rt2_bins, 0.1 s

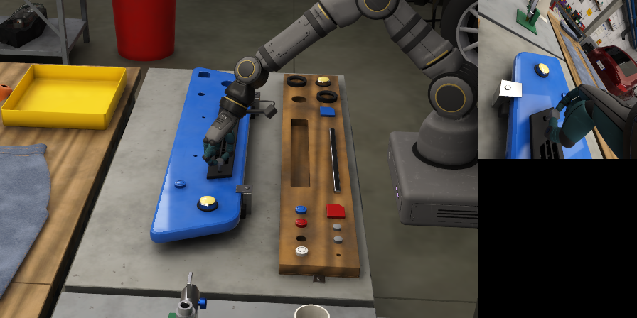R 571 51 60, 0 0 -100, 71 70 0, 7, tips 15 25 90, 15 51 92, 5 37 57. Base. Camera 453 1587 969, 4 -86 -50, -100 -6 2

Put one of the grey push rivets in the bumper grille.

0 128 128 124 128 128 128 247 128 128 128 128 128 128 128 128 128 128 128 128
